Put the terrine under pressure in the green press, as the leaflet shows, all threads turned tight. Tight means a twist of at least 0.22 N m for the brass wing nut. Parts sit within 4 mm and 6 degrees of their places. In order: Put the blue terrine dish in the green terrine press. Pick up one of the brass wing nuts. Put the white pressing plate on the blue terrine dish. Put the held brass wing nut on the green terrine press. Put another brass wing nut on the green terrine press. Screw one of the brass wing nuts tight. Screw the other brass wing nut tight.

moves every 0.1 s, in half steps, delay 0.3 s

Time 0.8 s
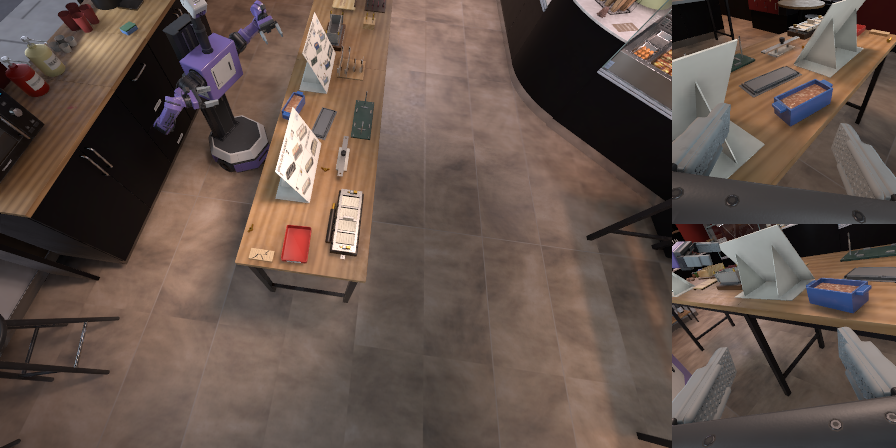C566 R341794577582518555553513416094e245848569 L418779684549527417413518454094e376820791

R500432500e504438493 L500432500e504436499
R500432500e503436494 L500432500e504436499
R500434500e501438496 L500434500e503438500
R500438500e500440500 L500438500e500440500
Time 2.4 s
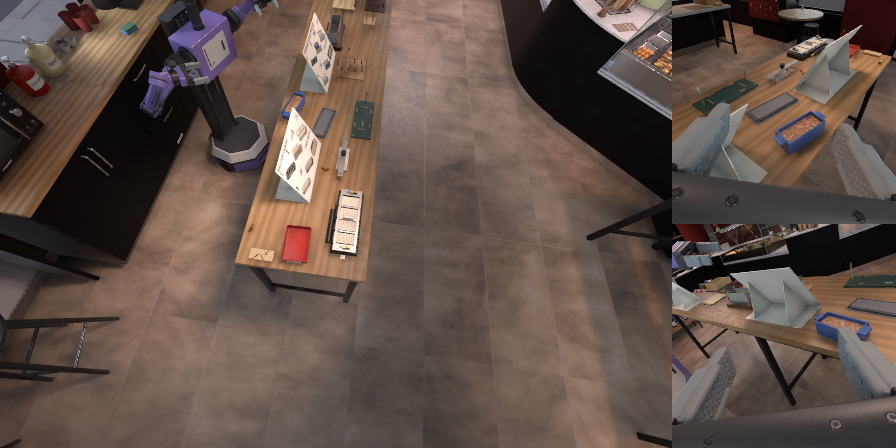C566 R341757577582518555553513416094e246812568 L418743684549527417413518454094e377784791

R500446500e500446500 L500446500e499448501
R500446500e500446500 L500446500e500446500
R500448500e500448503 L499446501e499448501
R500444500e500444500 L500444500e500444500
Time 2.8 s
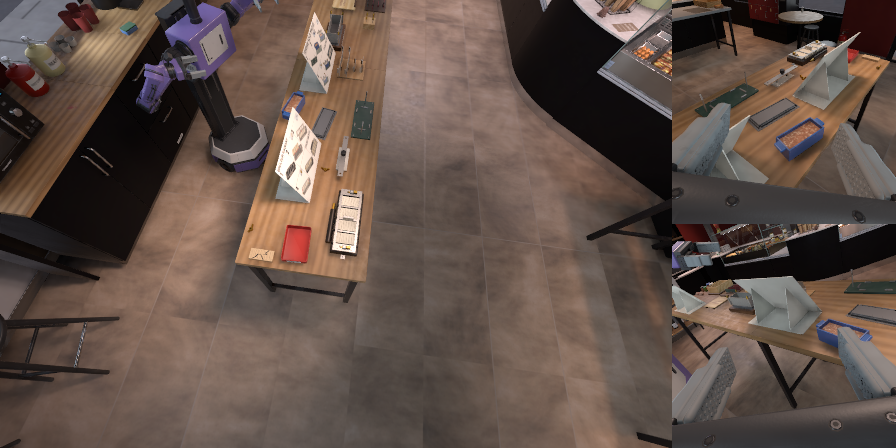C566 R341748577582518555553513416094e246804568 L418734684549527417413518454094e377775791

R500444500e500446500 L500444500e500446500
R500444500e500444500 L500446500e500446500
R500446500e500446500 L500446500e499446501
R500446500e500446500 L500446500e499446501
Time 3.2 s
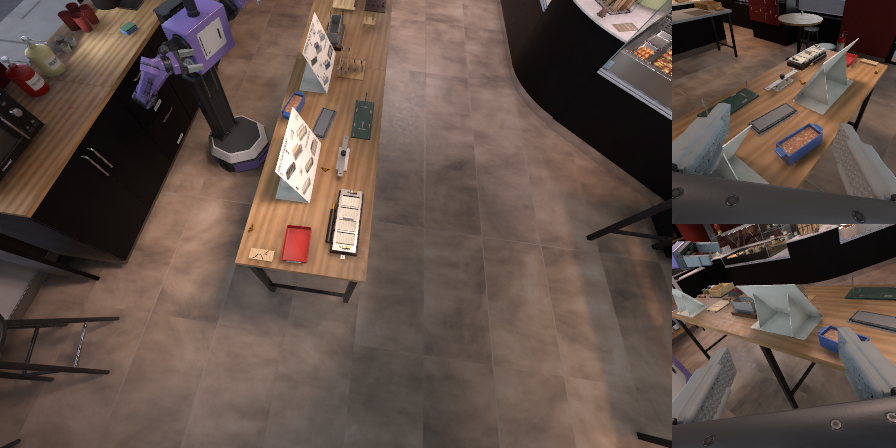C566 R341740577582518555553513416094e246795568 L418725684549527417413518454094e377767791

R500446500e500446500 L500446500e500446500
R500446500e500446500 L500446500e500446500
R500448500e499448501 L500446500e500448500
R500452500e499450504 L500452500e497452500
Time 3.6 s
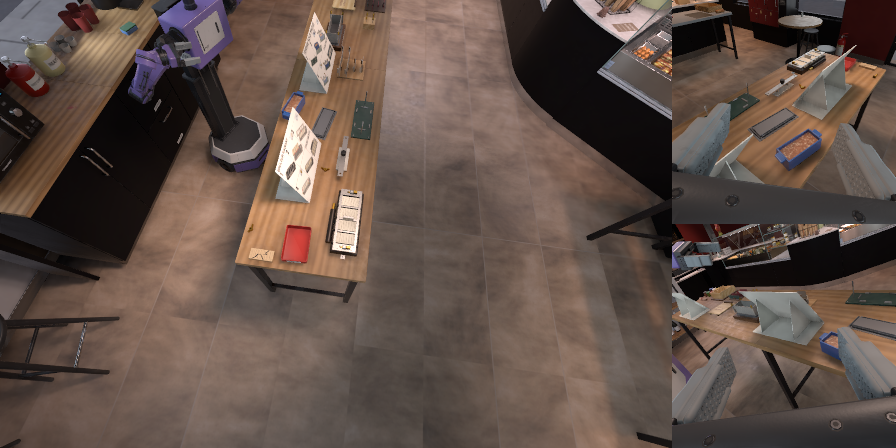C566 R341731577582518555553513416094e246786568 L418716684549527417413518454094e377758791

R500460500e497454508 L500458500e494456503
R500470500e497464508 L500470500e494466503
R500480500 L500482500
R500490500
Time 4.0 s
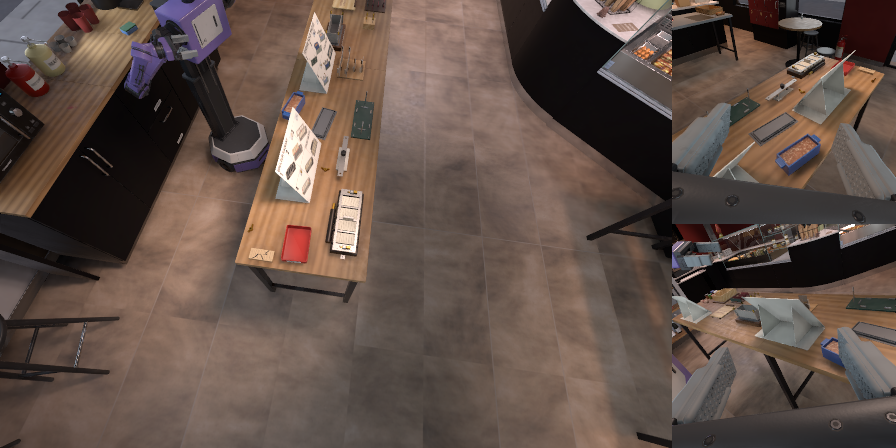C566 R341722577582518555553513416094e246776568 L418707684549527417413518454094e377748791

L500496500
hold
hold
hold
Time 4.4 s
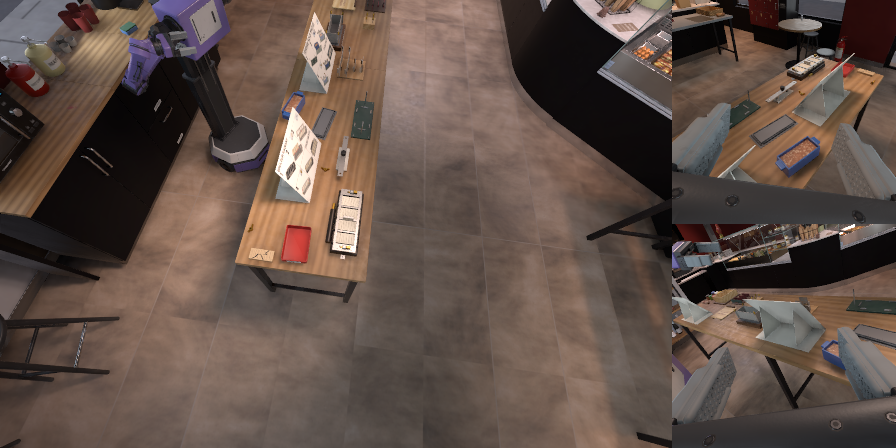C566 R341720577582518555553513416094e245773569 L418705684549527417413518454094e376745791

B500500498
B500500490
B501500478
B501500466
R499500499 B501500456
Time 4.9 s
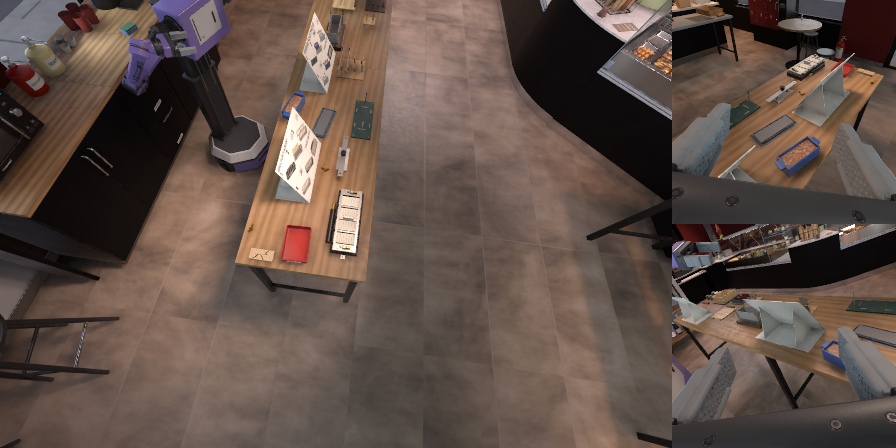C566 R340720577582518555553513416094e245773569 L418705684549527417413518454094e377745791

L500500497 B501500446
B502500437
R497500500 L499500499 B502500429
L500500497 B502500423
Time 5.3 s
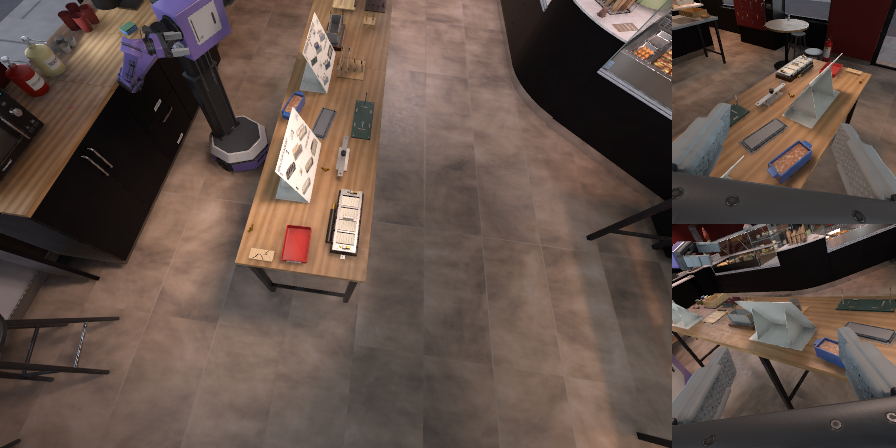C566 R330720573587518546544513411094e233773576 L419705672541527413409518463094e390745781

B502500419
B502500417
B502500416
R499498501 B503500416
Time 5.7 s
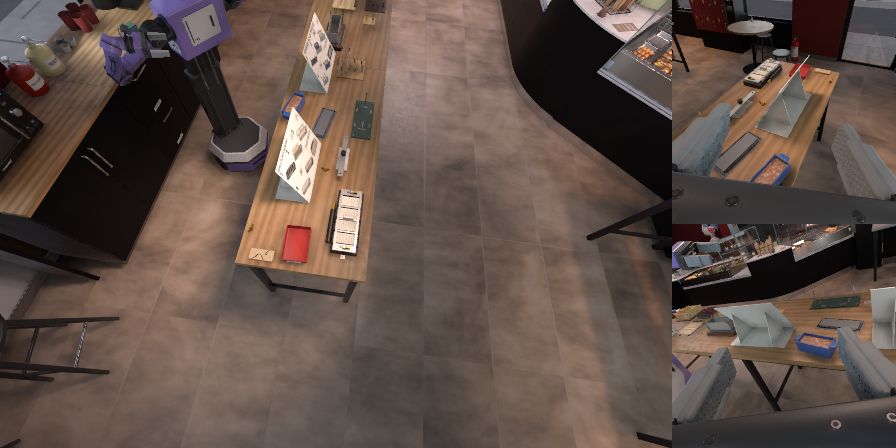C566 R312720570594518530528513405094e218773588 L416705651525527407404518480094e405745766

B503500418
B502500422
B502500427
B502500435
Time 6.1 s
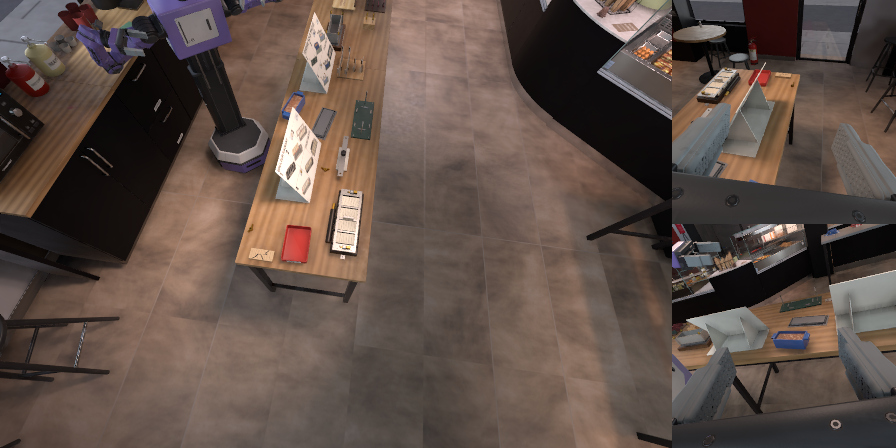C566 R283720570598518504502513401094e196773616 L405705621499527404402518506094e427745731

B502500444
B501500454
R503500500 B501500464
R503500500 B501500475
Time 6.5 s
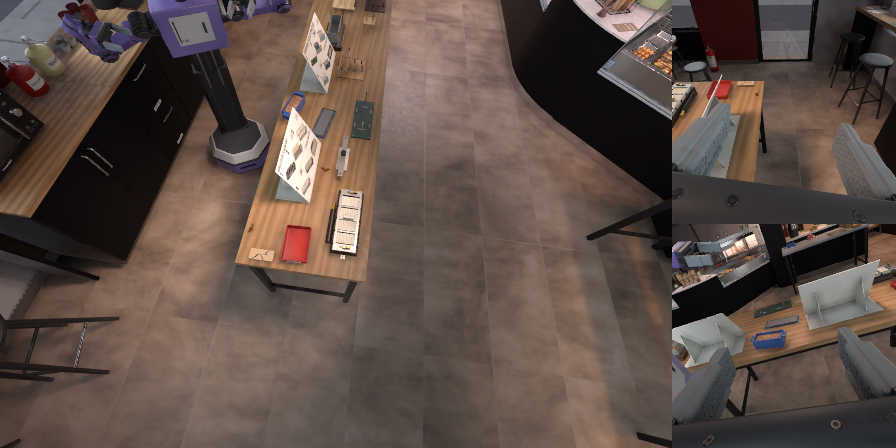C566 R265720575597518487484513402094e189773632 L394705603482527405405518523094e434745712

R503500500 B500500487
R504500499 L503500503 B503500492
B510500487
B521500475
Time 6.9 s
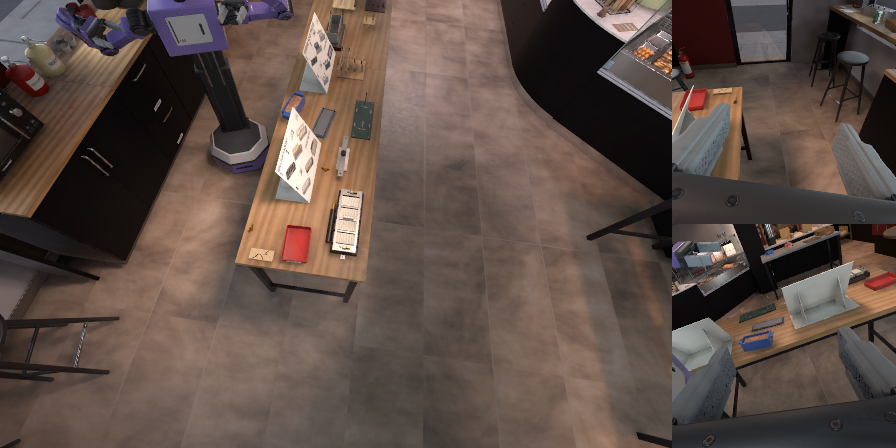C566 R254720580595518476473513405094e184773646 L385705593471527408408518534094e438745696

R500502492 L500502492 B532499461
B543498448
R496504490 L497502486 B551497437
B558496430
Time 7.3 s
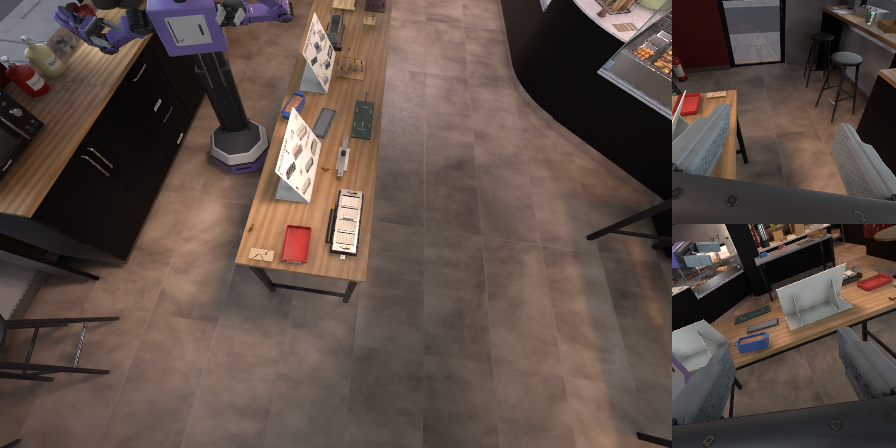C566 R251719578594518471469512406094e184773646 L383705586467526409409518538094e440745681

B562496424
B566495421
R497500500 L496500499 B567495419
B566495420
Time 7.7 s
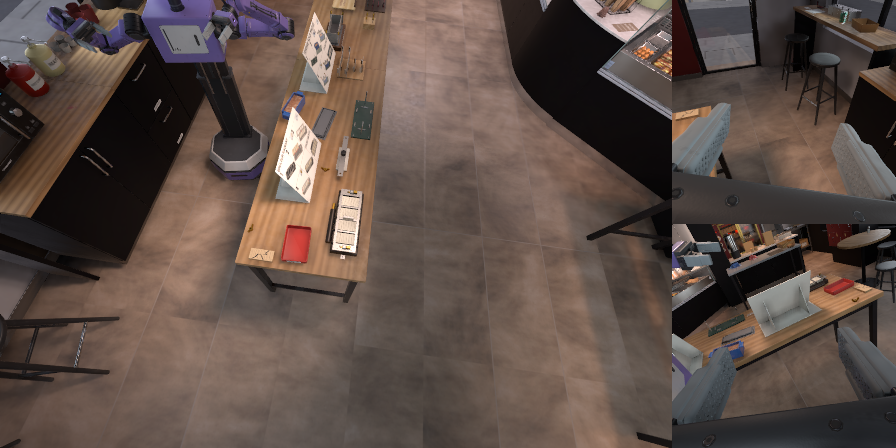C566 R239720569588518457454513412094e184773647 L371705555453527416417518552094e442745645

B563495425
B558496430
B552497438
B544497448
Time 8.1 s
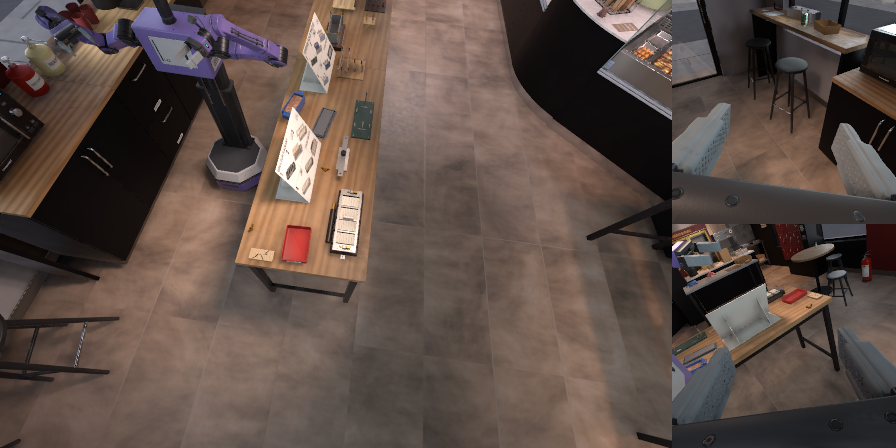C566 R220720559576518438436513425094e184773648 L345705516435527429431518570094e435745588

R503498503 B535498459
L504498504 B524499473
L506498506 B512499487
R506498506 L510498507 B506499498
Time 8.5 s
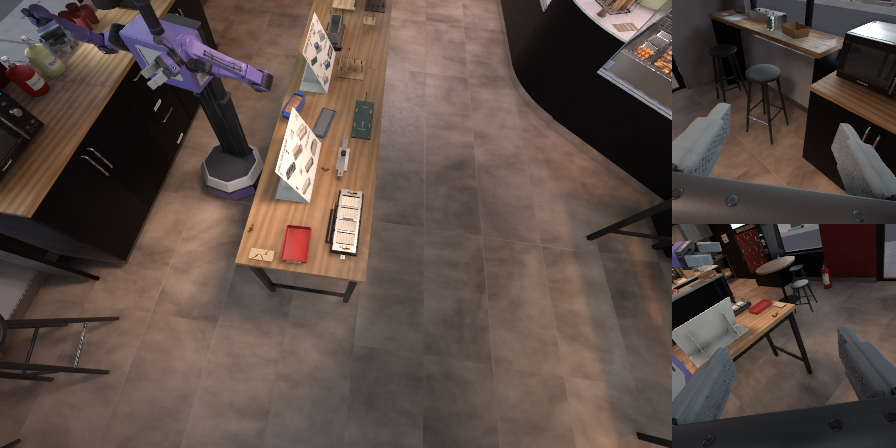C566 R203720555564518425423513438094e185773649 L318705490423527442445518581094e421745544

B509499510
L506498506 B518500523
B528500537
R495504483 B537501549
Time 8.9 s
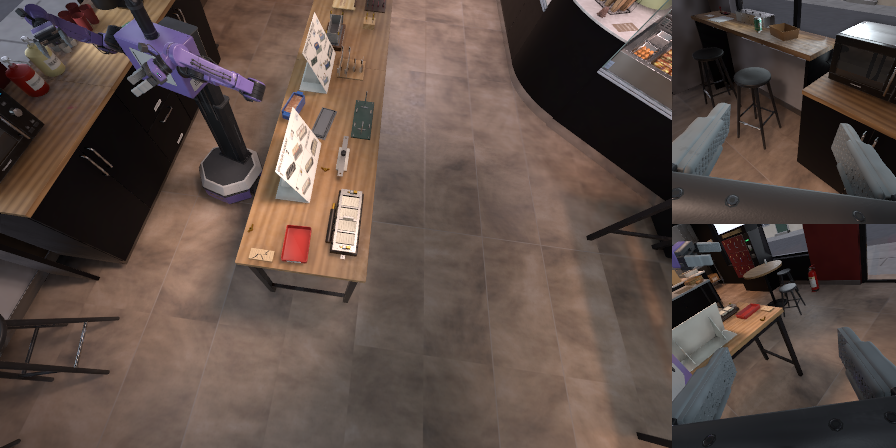C566 R198720554560518422420513441094e184773647 L310705483421527445449518584094e415745532

L499504487 B545502559
B552503569
R504498499 B558504576
B562505581
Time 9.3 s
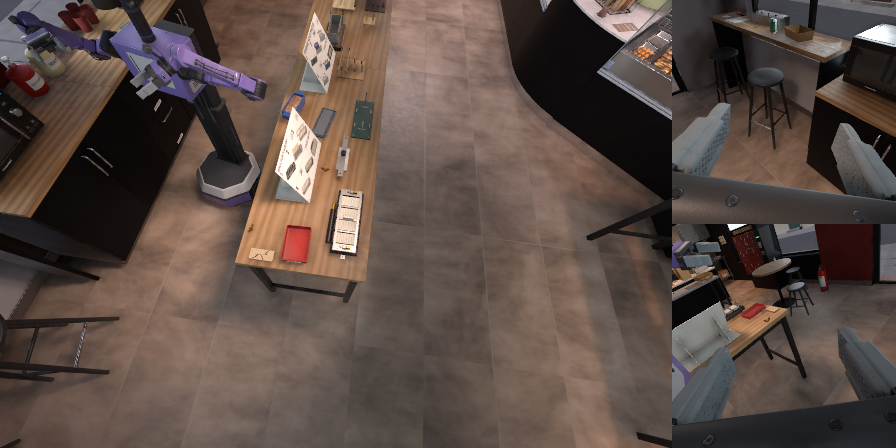C566 R199720532568518428426513434094e174773620 L317705474427527438440518578094e417745533

B565505584
R503500494 L501502496 B567505585
B567506585
B566506584
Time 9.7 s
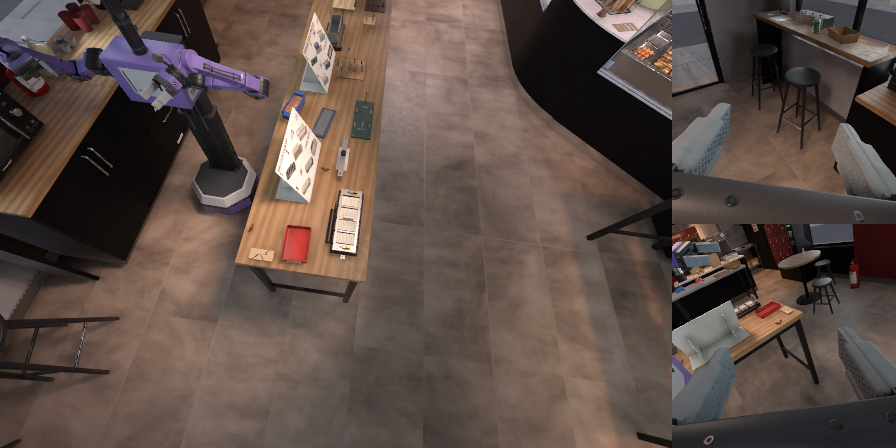C566 R208720491581518444442513420094e164773569 L336705459441527423425518564094e421745538

B563505579
B559505571
B553504565
B546503556
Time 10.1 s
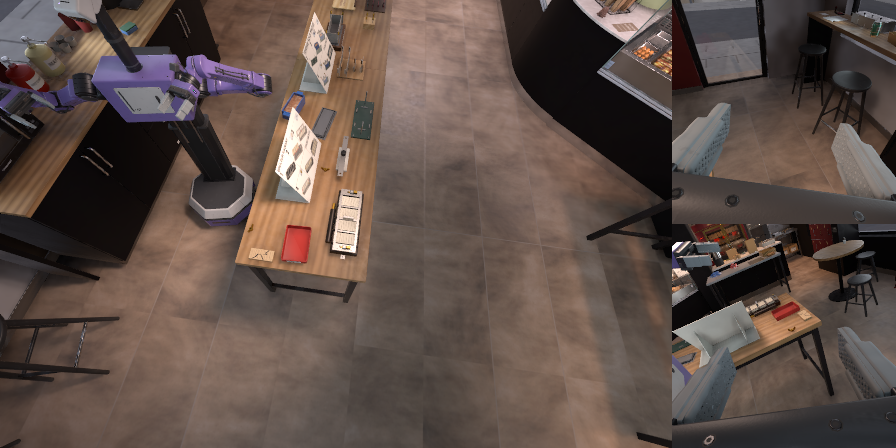C566 R225720451591518463460513409094e165773526 L357705447459527413413518547094e423745542

B538503545
B529502536
R496498507 L497498506 B520502523
B510501510
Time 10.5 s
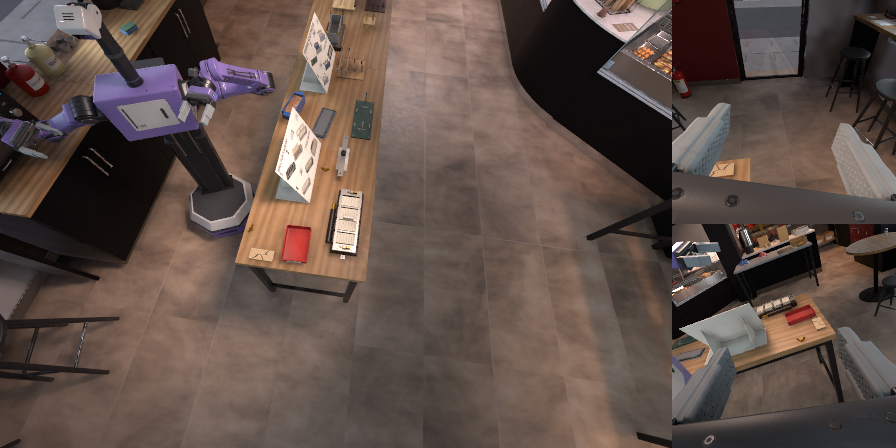C566 R251720416597518482480513403094e177773474 L381705439477527406406518528094e425745546

L494498503 B503501506
B499501511
B499501523
B500501536
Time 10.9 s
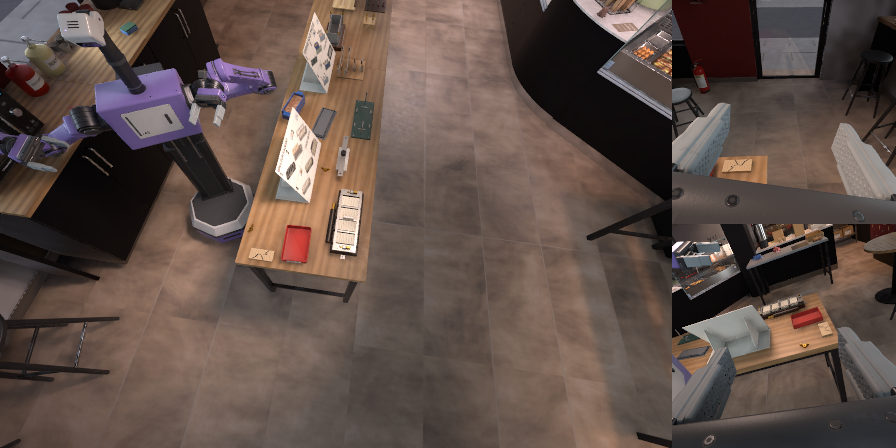C566 R259720407598518488486513402094e181773464 L388705437483527405404518522094e426745547

L506502500 B500501546
B500501554
R503500500 B500501562
L499498504 B501501570
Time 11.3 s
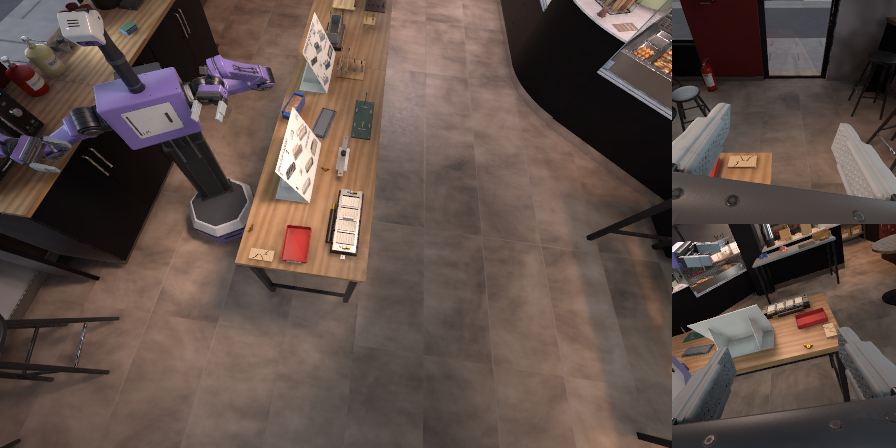C566 R263719406598518493491513401094e183773458 L390705443488527404403518517094e423745554

L500498503 B500501575
B500501579
B500501583
B500501586
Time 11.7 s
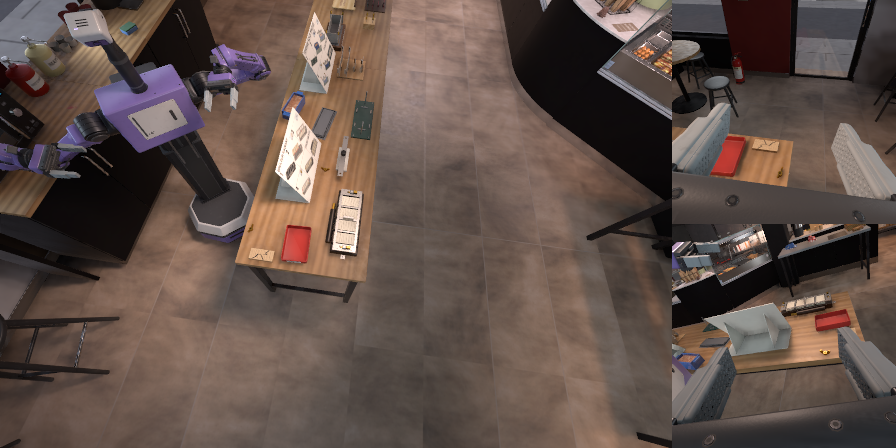C566 R285720402598518513510513401094e198773434 L402705463507527404402518498094e411745581

B500501586
B500501585
B500501582
L500500500 B500501578
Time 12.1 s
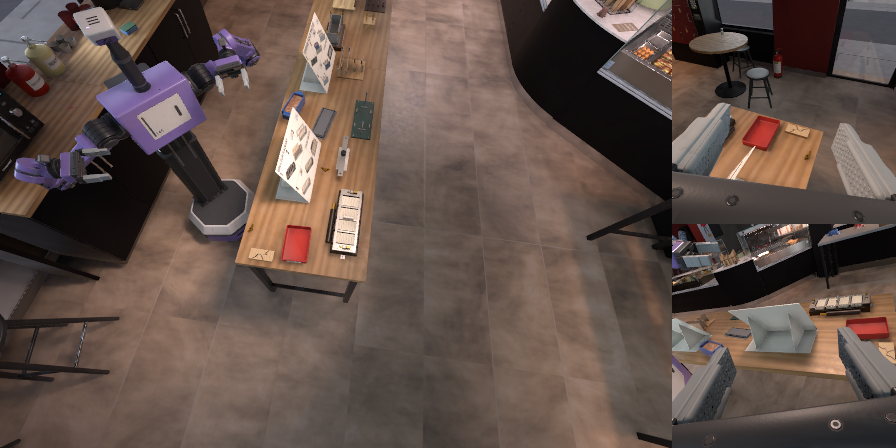C566 R308720401593518532530513406094e213773417 L410705486527527407404518478094e396745600

B500501573
B500501566
B499501558
B499502550
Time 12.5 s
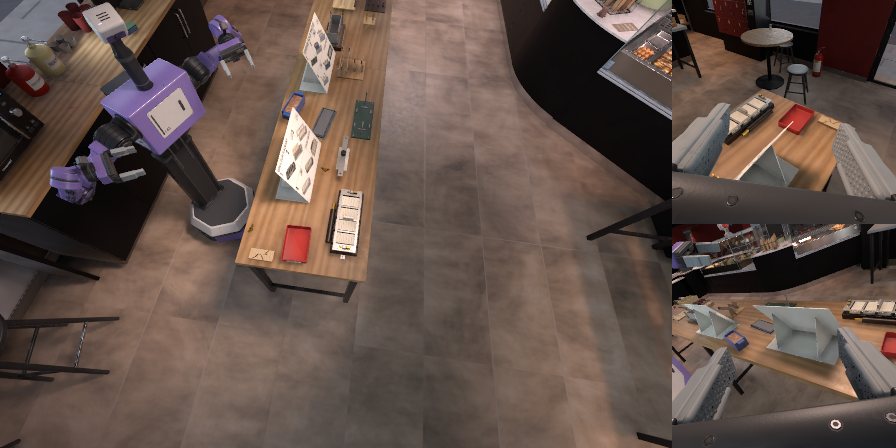C566 R333720407583518553552513415094e237773400 L413705513547527416412518456094e373745620

L499500499 B499502541
L500500497 B500502530
R499500499 B500502519
hold
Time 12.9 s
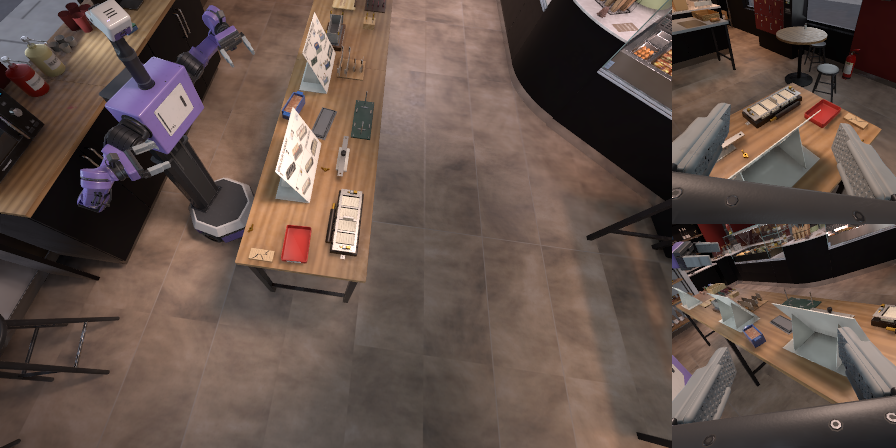C566 R352720416571518568566513426094e260773391 L410705534562527426422518440094e349745633

R497500497 L501500496
hold
hold
hold
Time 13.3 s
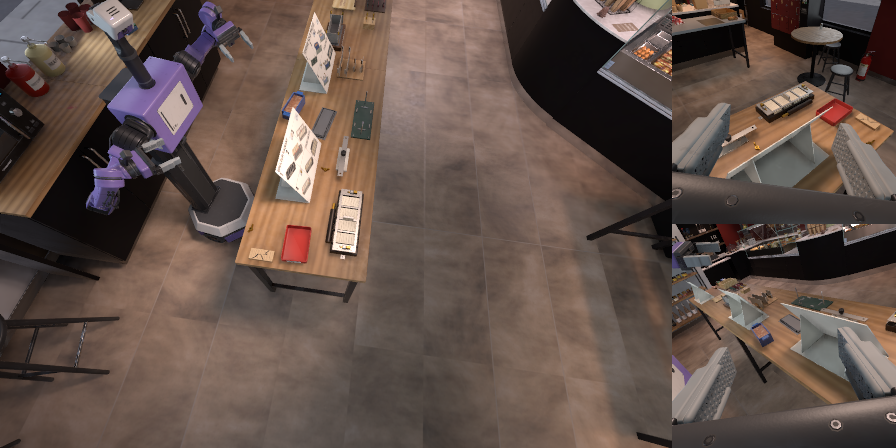C566 R356720418568518571570513430094e265773390 L409705539566527430425518437094e345745635

hold
R509486477496508504474 L504474501500498500500 B500500500
R518472452490518510500 L513452504503492503500
R529454416481532518500 L542458515506476509500
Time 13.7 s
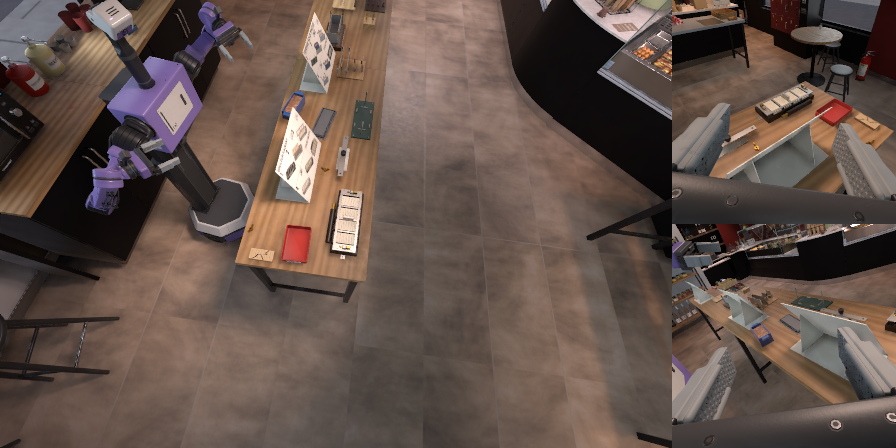C566 R356720418568518571570513429094e264773390 L409705539566527429425518437094e346745635

R538444387477544525500 L572492525510460516500
R547438370474552531500 L597544534511446520500
R550442368476556535500 L608586542512438524500
R557464383477558536500 L611618545511434526500
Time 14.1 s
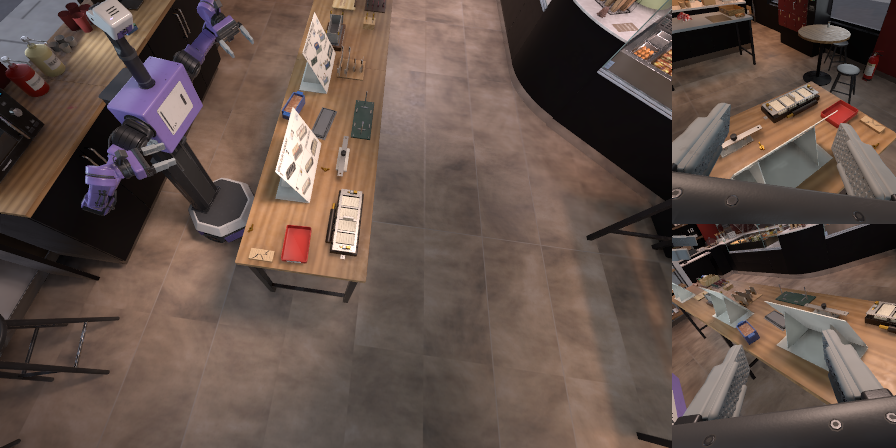C566 R358715410574527562561512422068e266768386 L412700540569530434428518432094e349740634

R559492403480560539500 L607634547508434526500
R566532433481560541500 L601642547505434526500
R571568461485560542500 L594646548505434526500
R575600491488556542500 L587646555501434527500
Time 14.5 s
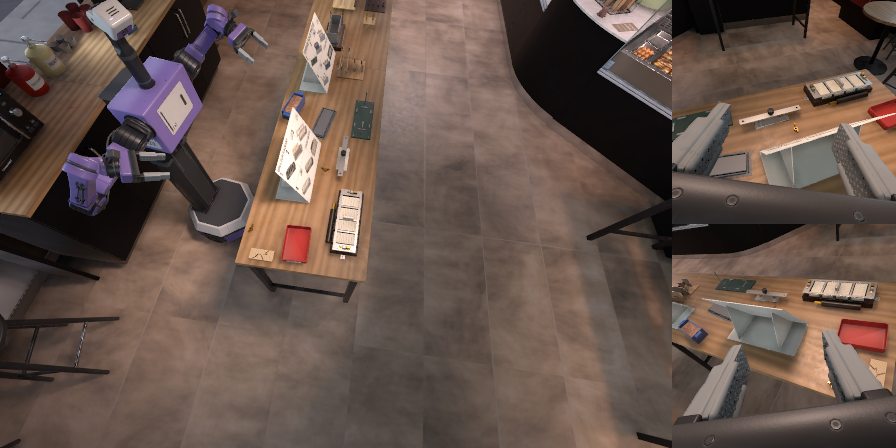C566 R366707390581548534533510406068e272750378 L429712546581543461451514414094e354734632

R575624516491552539500 L578646560500434525500
R572638533494546534500 L567640569497432525500
R565646543495542530500 L557636576494432525500
R555650545498536527500 L544630583493430524500
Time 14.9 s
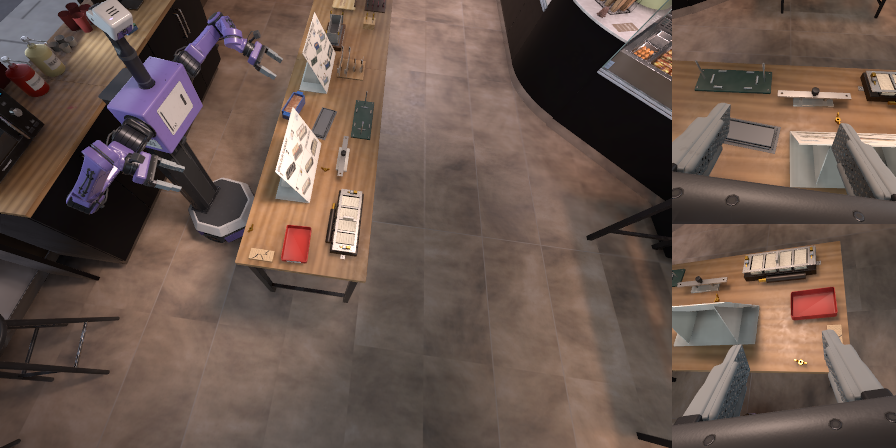C566 R377718383573568505501507400068e278741375 L445735554583556492483511402094e361730629

R546654544500532523500 L533626588490430524500
R541658542501526521500 L520620595488430522500
R535660536503522517500 L510616599487432521500
R529662530503518514500 L499610607487432518500
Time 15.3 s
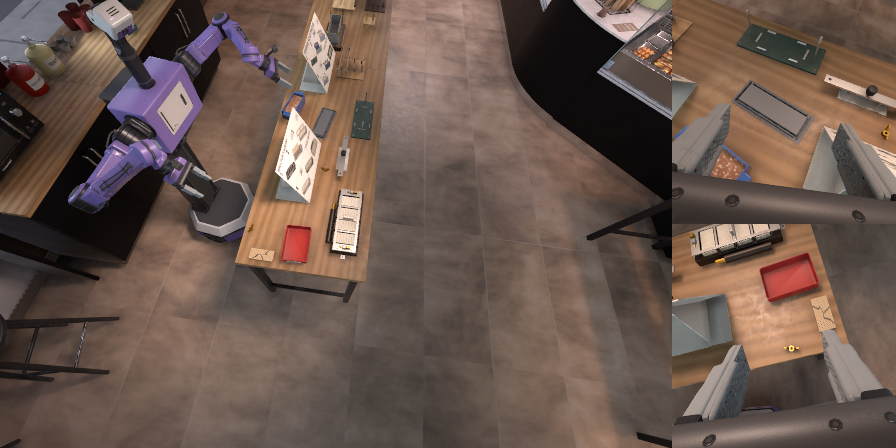C566 R389744390558580487475503403068e285736374 L455759567570568522523507403094e369728624

R524664527503516511500 L490604610484432515500
R520664523501514510500 L482602613483430514500
R515666519503510509500 L477604614481430512500
R511666514501508507500 L477612614480432511500
